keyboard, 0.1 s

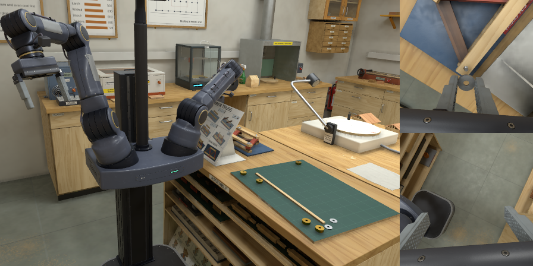R -423 234 894, 36 91 -20, -48 0 -88, 110. L 128 548 1892, 1 100 -1, -47 0 -88, 24. Base. Camera 675, 1 33 94, 100 -4 0

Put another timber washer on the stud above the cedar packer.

L> x11
